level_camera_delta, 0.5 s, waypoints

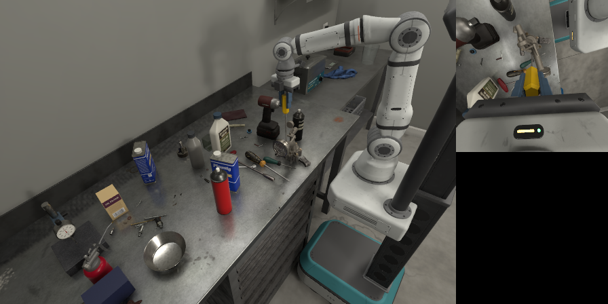R 189 543 936, 6 100 -4, 60 -7 -79, 25. Base. Camera 853, -6 64 77, 100 10 0

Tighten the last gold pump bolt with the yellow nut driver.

R501500500507627494490 B500500500
